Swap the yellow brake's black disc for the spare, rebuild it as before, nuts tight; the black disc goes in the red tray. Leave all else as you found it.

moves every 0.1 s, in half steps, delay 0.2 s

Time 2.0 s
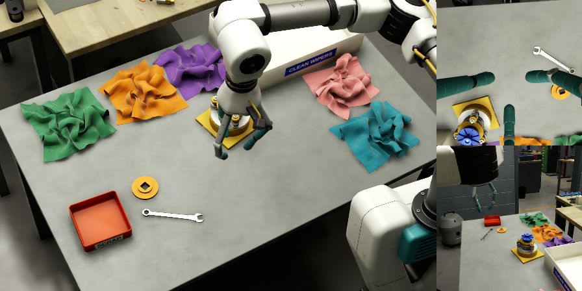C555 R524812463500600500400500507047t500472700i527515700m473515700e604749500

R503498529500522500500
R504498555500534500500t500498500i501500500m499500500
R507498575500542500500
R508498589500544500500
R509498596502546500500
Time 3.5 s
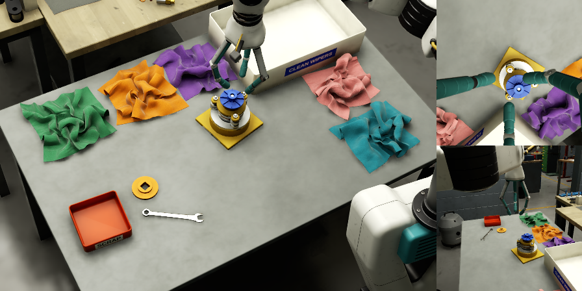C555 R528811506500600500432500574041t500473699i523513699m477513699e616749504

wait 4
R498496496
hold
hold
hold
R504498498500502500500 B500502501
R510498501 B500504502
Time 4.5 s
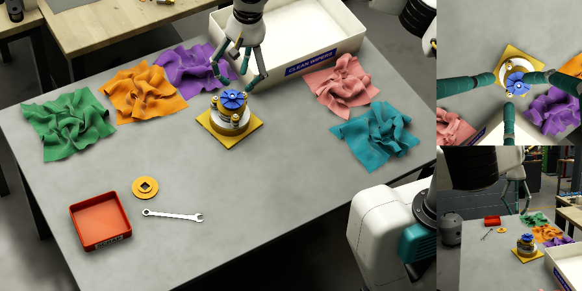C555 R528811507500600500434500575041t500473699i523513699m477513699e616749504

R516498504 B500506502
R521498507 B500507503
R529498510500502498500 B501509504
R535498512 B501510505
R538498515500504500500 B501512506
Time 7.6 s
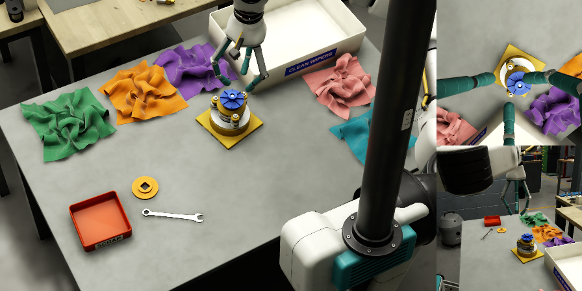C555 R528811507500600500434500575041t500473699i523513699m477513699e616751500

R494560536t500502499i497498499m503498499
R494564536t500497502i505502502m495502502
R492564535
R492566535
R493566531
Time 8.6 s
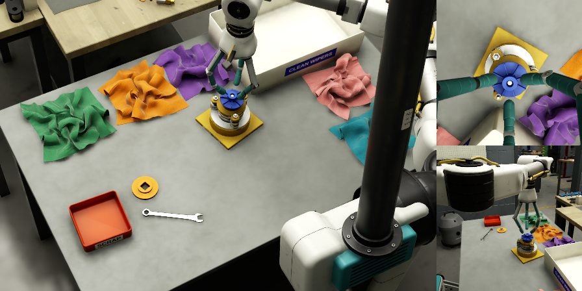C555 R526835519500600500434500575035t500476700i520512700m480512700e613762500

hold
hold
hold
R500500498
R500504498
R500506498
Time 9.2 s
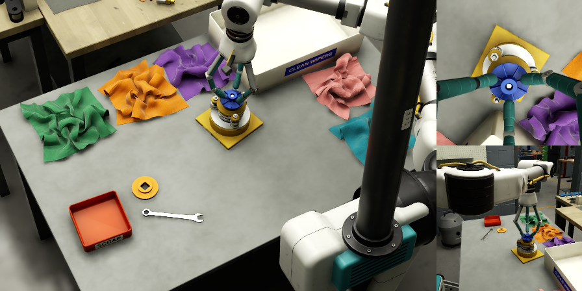C555 R526838519500600500434500575035t500476700i520512700m480512700e613764500

R500508498
R500508498
R500510498
R498498498
hold
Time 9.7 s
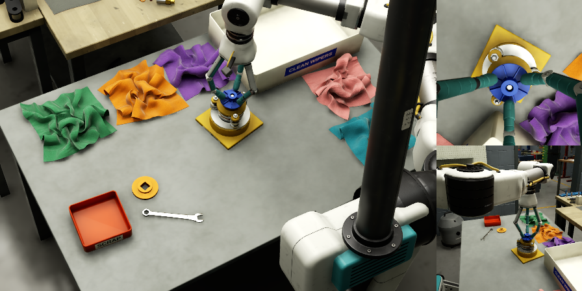C555 R526840519500600500434500575035t500476700i520512700m480512700e613764500

hold
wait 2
Rt500500499
Rt500504500i497499500m503499500
Rt500505500i495498500m505498500
Rt500505500i495497500m505497500
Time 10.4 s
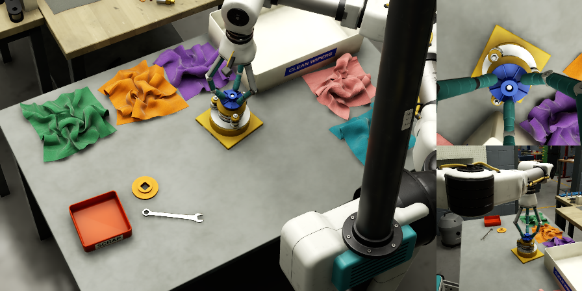C555 R526840519500600500434500575034t500476699i520512700m480512700e613764500

Rt500505500i495497500m504497500
Rt500505500i495498500m504497500
Rt500505500i495498500m505497500
Rt500501500i494497500m501500500
Rt500506498i492496497m507496497
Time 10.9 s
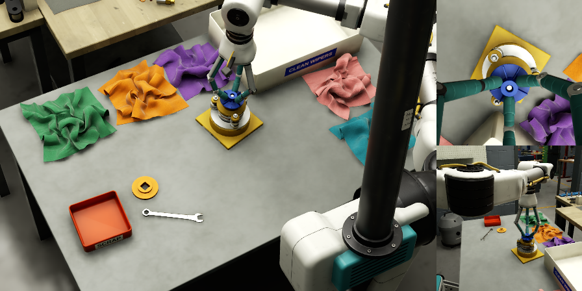C555 R526840519500600500434500575020t500484700i515508700m486508700e613764500

Rt500518493i478489490m521488490
Rt500528488i466482482m533481483
Rt500523491i470485486m528484487
Rt500525490i467483483m531482484
Rt500528489i464481481m535480482
Rt500529488i462480480m537479481
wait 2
R498490500
R498486500
R498482500
R498478500
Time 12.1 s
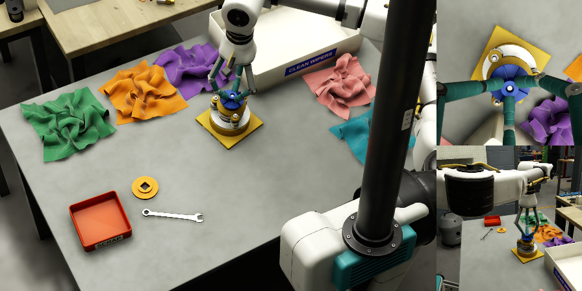C555 R526840519500600500434500575015t500486699i513506700m488507699e613765500

R498472498
R498476498
R498480498
R495476497t500524491i467479482m534484483
R488470491t500518494i474482487m528489488
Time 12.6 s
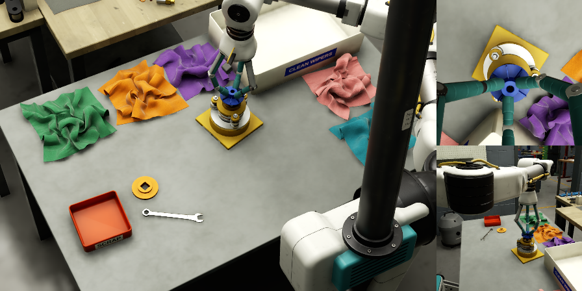C555 R526836519500600500434500575015t500487698i512508700m487505699e613763500

R478468487500502500500m529489487
R466472478500516498500
R451476471500530498500t500519493
R436484464500542500500
R427490460500546500500
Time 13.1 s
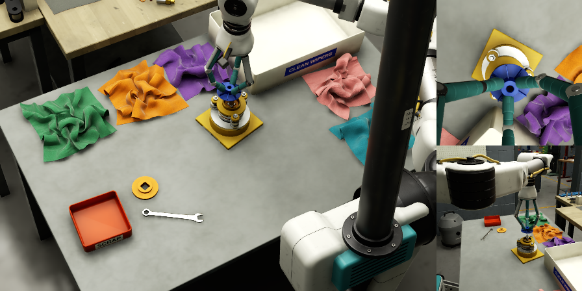C555 R523831518500600500436500577015t500486698i513508700m488505699e610761500

R423496457500548500500
R421496456502548500500i473482486m529490487
R421498456502548500500
R423498457502548500500
R429502460500548500500
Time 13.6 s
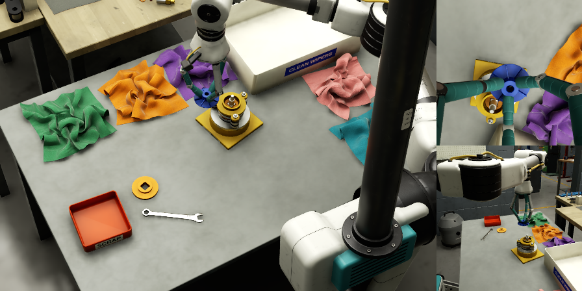C555 R509830510500600500464500593015t500486698i513507700m488506699e597760500

R436508464500548502500i469485486m525487489
R447518470502548502500i466488485m523482488
R458530475502548502500t500517494i464492485m519479489
R467546481502548500500
R475562484500548500500i464493485m519479489
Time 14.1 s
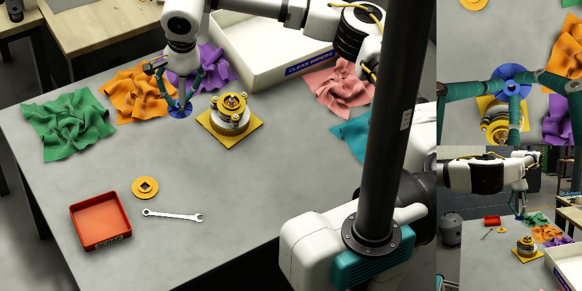C555 R495831503500600500498500600016t500488698i517502700m494512698e583761497

R484574490500548500500
R492580492500548500500i467491486m524480488
R497584495502548500500i472487487m530483486
R498582498502548500500i480480489m535491485
R500576498502548502500i487476491m539497486
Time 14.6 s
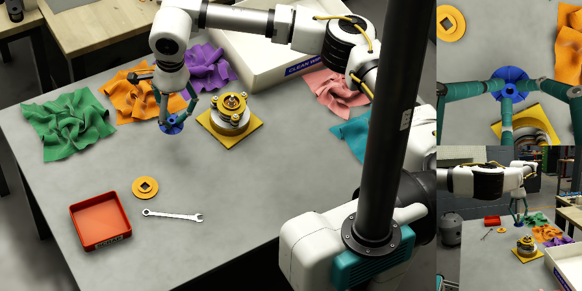C555 R490844500500600500532500595016t500488698i506512698m483502699e578768494

R500564498500546502500i488474491m540499486
R500548498500534500500i487473490m540499485
R500534498500518500500i481475487
R498524498t500516495i467482484m525487488
R500516498i458498484m508476493
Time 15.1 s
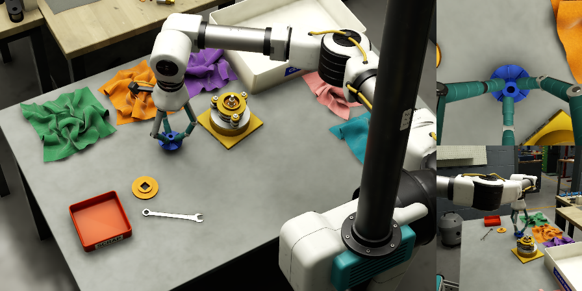C555 R489859500500600500561500579016t500488698i516506700m491509699e578776493

R500510498t500513495i472505492m503475495
Rt500509497i483509498m498478499
Rt500506499i485507498
R498498498t500506499i483504496m499487499
Rt500511496i477500491m505484495
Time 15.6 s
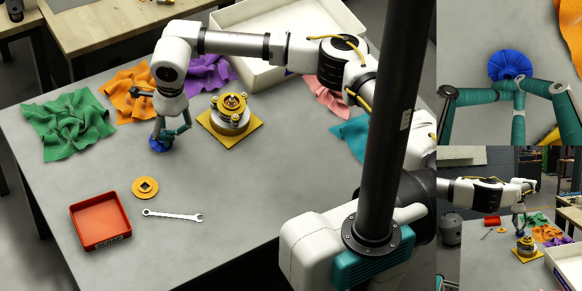C555 R489863500500600500563500578018t500508691i496484690m521501687e578778492

Rt500513495i475498489m508482493
hold
Rt500502501i489506499m494490502
Rt500490506i505515507m479499510
Rt500485508i511519509m472502512
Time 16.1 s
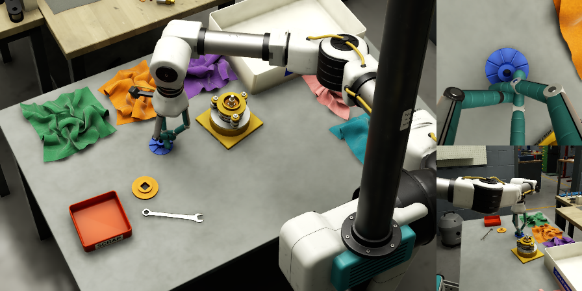C555 R489863500500600500563500578027t500513691i491482690m526499687e578778492

hold
hold
hold
hold
Rt500492503
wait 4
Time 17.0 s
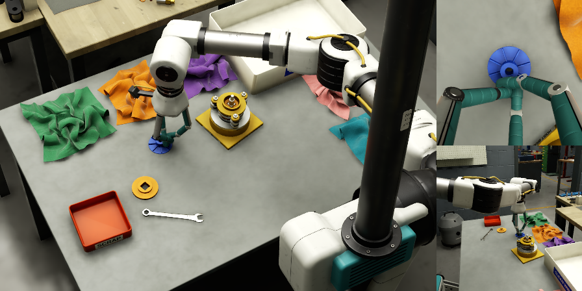C555 R489863500500600500563500578010t500506697i501487696m516502693e578778492

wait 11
R500486498
R500468498500508500500i503512504m483500507
R500446498500544498500t500489502i504513503m481501506
R500428498500586498500t500484503i508515503m476503506
R502416500501616496500t500482503i511517503m474505506
R503410503501630496500t500483503m474505506
R509410506501634496500i503511501m485503503
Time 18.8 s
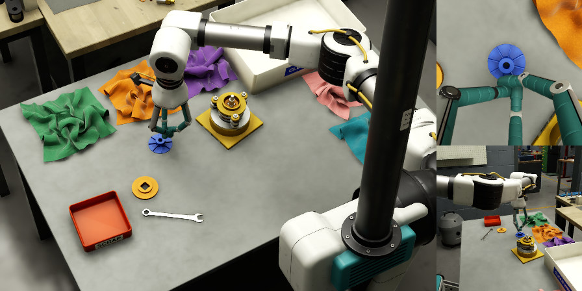C555 R489854500500600500582500557004t500501697i506488696m510504694e578775493

R514416511501636494500i500504500m496501500
R519432514503638495500m499500500
R524448520503638495500
R533468526503636495500
R542482534505636495500
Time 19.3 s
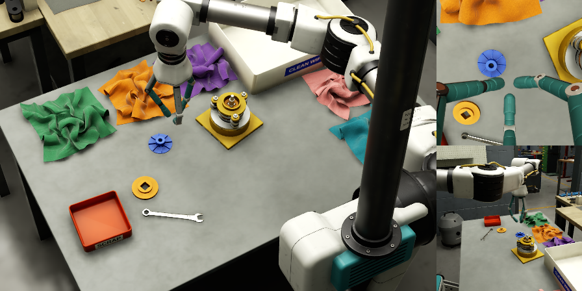C555 R492838503503600499594497465015t500486699i512507699m488507699e579768495

R554492544506636493500
R563496550506636493500
R568498556508638493500
R570500556508638493500
R565500551510636492500
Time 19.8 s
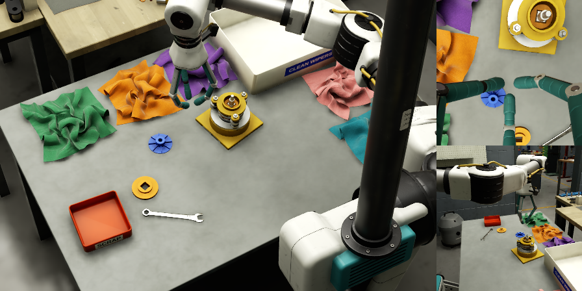C555 R502835511505600498523497403015t500486699i512507699m488507699e585767497

R556502545510636492500
R542508534510636492500
R530514523510630494500
R516512512507592495500
R507506506505552497500
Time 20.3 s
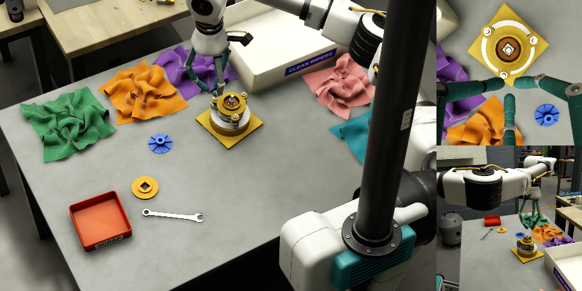C555 R515836521508600497432504426015t500486699i512507699m488507699e594768498

hold
hold
hold
hold
R499510496
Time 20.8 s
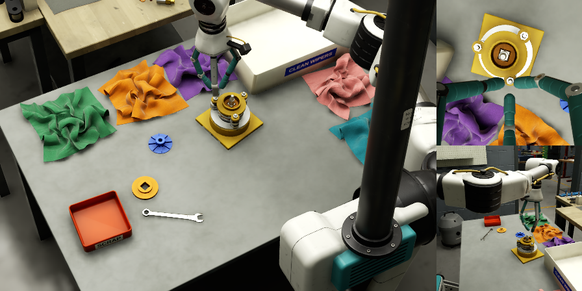C555 R516838523509600497413506452015t500486699i512507699m488507699e595770498

R499522496
R499532496
R499530496
R499520496
hold
R500502498
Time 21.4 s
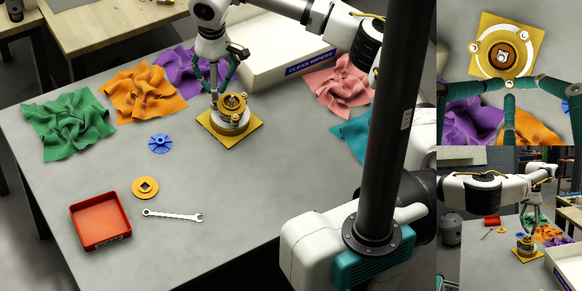C555 R516842522509600497413506451015t500486699i512507699m488507699e595772498

hold
hold
hold
R498508498
R498516498t500502500i498499500m501499500
R498516498t500504500i496498500m503498500
